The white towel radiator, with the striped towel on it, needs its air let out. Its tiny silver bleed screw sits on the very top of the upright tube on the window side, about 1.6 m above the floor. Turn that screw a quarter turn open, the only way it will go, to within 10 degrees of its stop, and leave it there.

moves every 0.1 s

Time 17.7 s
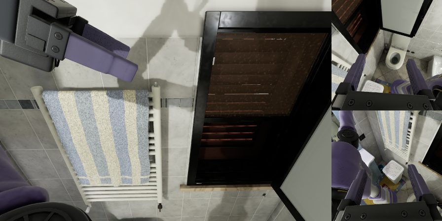C528 R555507251432542560567503574068e591536196 L490507293581549532530513405068e423530289

R499500498 L499500498500500500462
L500501502499498501500
L500502509497494502500
L501505519493488504500
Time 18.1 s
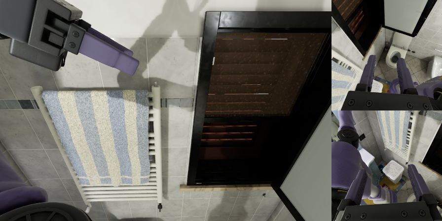C528 R555507251432542560567503574068e591536196 L490508297577552536536510407030e423530288

L502509530490482505500
L503511537489477506500
L503512541489473506500
R500499498 L502512542490471506500
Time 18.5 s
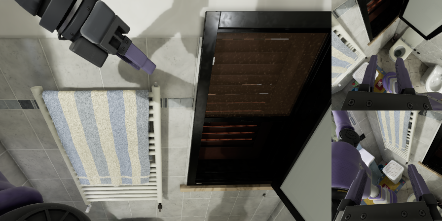C528 R555507251432542560567503574068e591536196 L492514314556566549566500425030e423520283

L502512542492470505500
L502512542494470504500
L501512542495470503500
L501512542497469503500
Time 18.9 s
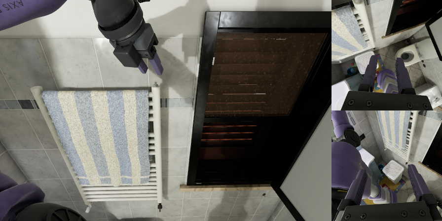C528 R555507251432542560567503574068e590536196 L493520334526575560592499461030e432505280

L501512542499469503500e537478517
L502512541501469502500e538490527
L502513541503469501500e540496529
L501513540504469501500e542501530
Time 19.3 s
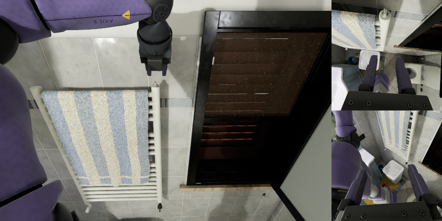C528 R555507251432542560567503574068e590536196 L494525353493575566600502508030e448499290

L500512539506470502500e544507530
L500512536507472502500e544512528
L501512531508475501500e543515524
L501510525508480501500e538517520
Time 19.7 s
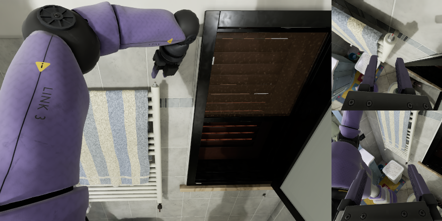C528 R555507251432542560567503574068e590536195 L495531368465569564588502547030e466503301

L500508519507484501500e532518515
L499505512505489501500e525515511
L499503505503494501500e516511507
L498501501e510506504
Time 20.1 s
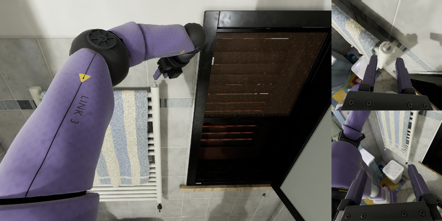C528 R555507251432542560567503574068e590536195 L495533374455564562581501559030e475509305

Le507504501
hold
L499500497
hold
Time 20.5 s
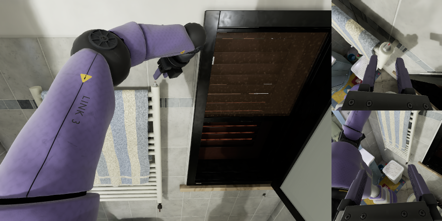C528 R555507251432542560567503574068e590536195 L495533374455564562581500559030e475509306

L499500498
hold
L498500499
L495501503
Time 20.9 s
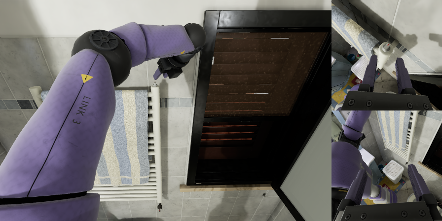C528 R555507251432542560567503574068e590536195 L495533374455564562581500559030e475509306

L492504507e504511507
L490507510
L489510511
L490513510
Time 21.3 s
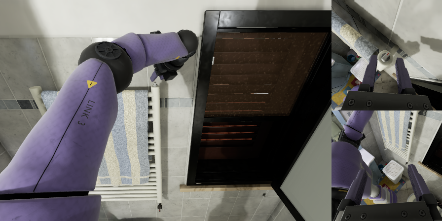C528 R555507251432542560567503574068e590536195 L491537380455564562581501559030e475513308

L491513507
L494511503
L496507500
hold
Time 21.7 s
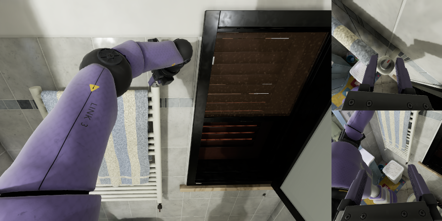C528 R555507251432542560567503574068e590536195 L489542383455564562581500559030e474515309

L499500497
L499499497500500500470
hold
hold
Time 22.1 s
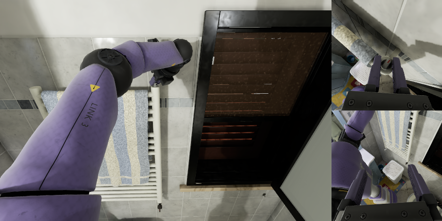C528 R555507251432542560567503574068e590536195 L489541383455564562581501559018e475515310

hold
hold
L500500498501503500500
L500500498501508500500
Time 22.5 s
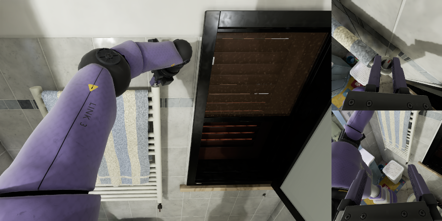C528 R555507251432542560567503574068e590536196 L490541383457564564583501556018e474515310

L500500498500512499500
L500500498500515499500
L500500498500517499500
L500500498500518499500
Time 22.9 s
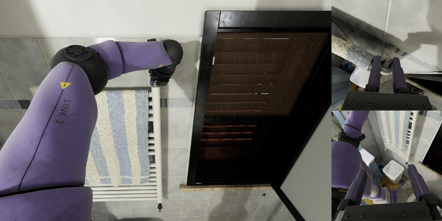C528 R555507251432542560567503574068e590536196 L490541383473564572594501534018e464514309

L500500498500518499500
L500500498500518499500
L500500498500517499500
L500500498500517499500
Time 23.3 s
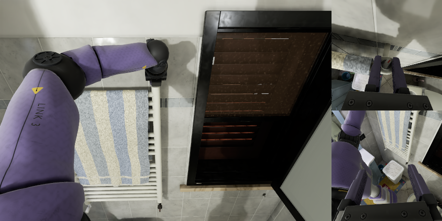C528 R555507251432542560567503574068e590536196 L491541383491564576599500511018e454517307

L500500498500517499500
L500500498500517499500e486513500
L500500498500518500500
L500500498500518500500
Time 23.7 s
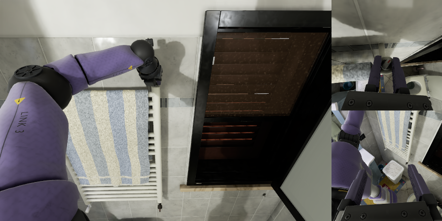C528 R555507251432542560567503574068e590536196 L491541383515564575598501480018e447522306

L500500498499517499500
L499500498499517499500
L499500498500517499500
L499500498500517499500
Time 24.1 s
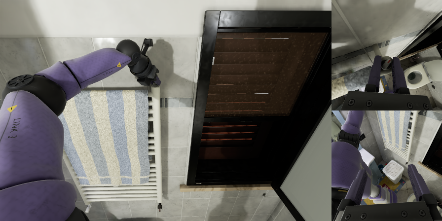C528 R555507251432542560567503574068e590536196 L491541383535564568589500455018e443525306

L499500497500518500500
L499500497500518500500
L499500497500517500500
L499500497499517500500
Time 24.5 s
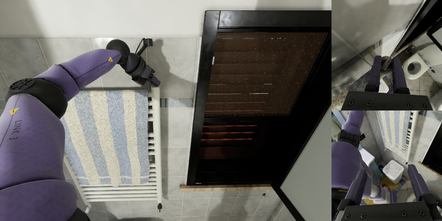C528 R555507251432542560567503574068e590536195 L492541383552564556573500432018e443527306

L499500497500515500500
L499500498500512499500
L499500498500507499500
L499500498500502500500
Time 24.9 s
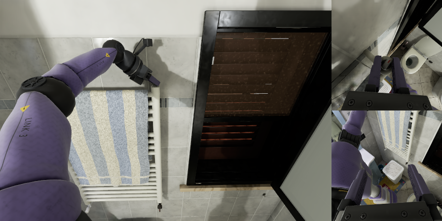C528 R555507251432542560567503574068e590536196 L492541383560564548562500422018e446527308

hold
hold
L498500498500500500510
L498500498500500500508
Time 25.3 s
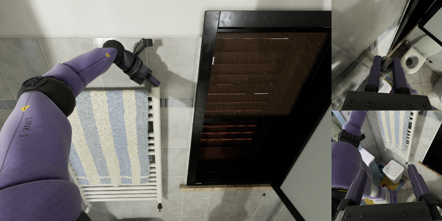C528 R555507251432542560567503574068e590536196 L492541383561564548562500421026e446527308

hold
hold
L500498496500500500540
L499492493500499500540
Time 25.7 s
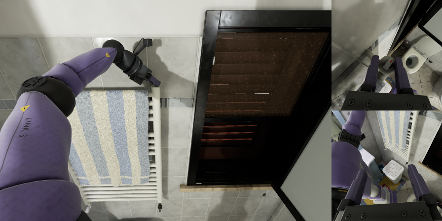C528 R555507251432542560567503574068e590536195 L492542383561564547562500421026e446527307

L497482490500496501540
L497475484500494501540
L498473476500494500500
L498477469499493500500
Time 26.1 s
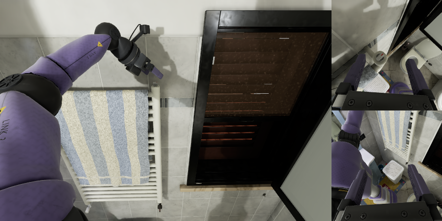C528 R555507251432542560567503574068e590536195 L490532377556564552568500426068e442524305

L499483464500493500500
L499489468500494500500
L499495476500496500500
L500499486499498500500
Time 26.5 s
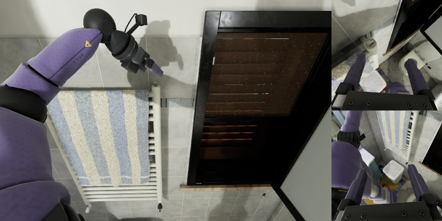C528 R555507251432542560567503574068e591536196 L490527365551564557574501433068e436528302

L501500494
L501500497
hold
hold
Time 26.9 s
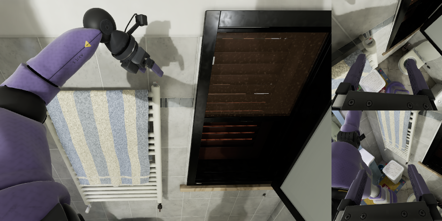C528 R555507251432542560567503574068e590536196 L490527364551565557575500433068e435529301

hold
hold
L500499495
L500499494
